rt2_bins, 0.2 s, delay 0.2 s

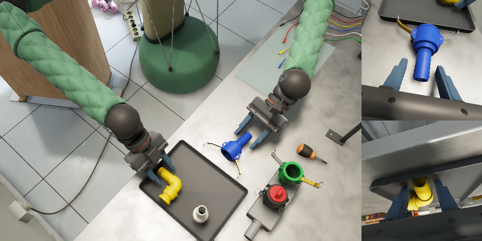R 738 -754 24, 61 7 -79, -11 99 0, 46. L 825 -501 24, -2 -79 -62, -100 3 0, 52. Camera 954 -899 844, -33 32 -89, 69 73 0

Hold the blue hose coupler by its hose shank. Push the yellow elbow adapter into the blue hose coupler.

0 128 128 127 128 128 128 148 128 128 128 128 128 128 135
